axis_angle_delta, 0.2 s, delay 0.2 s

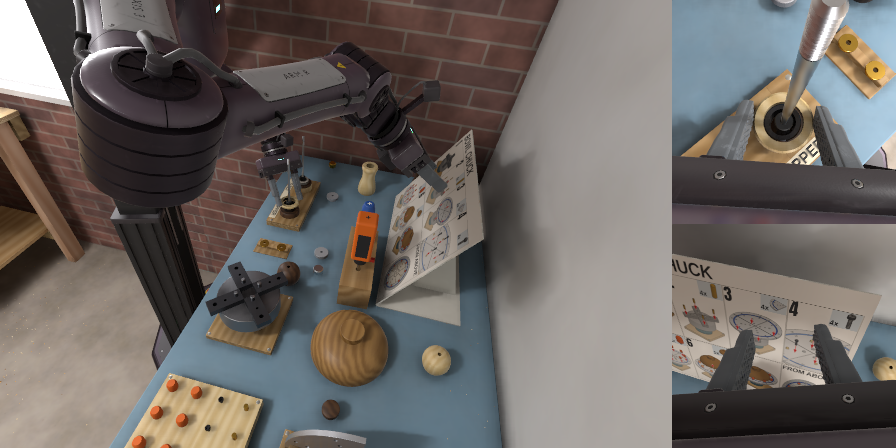R 521 -244 318, 75 0 -67, 0 -100 0, 50. L 255 2 69, 26 -57 -78, -91 -42 0, 51. Base. Camera 253 -761 680, 13 73 -67, 99 -11 8

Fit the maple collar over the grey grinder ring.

right position: 0.0 0.0 0.0
left position: 0.0 0.0 -1.5; gripper: 4.6
base: 0.0 0.0 0.0
